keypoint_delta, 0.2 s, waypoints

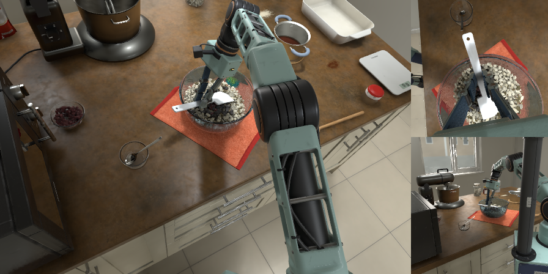R 52 691 568, -28 94 -20, -59 0 81, 18. Camera 818, 8 85 53, 100 -9 0

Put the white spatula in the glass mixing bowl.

R500500500515500479485500521
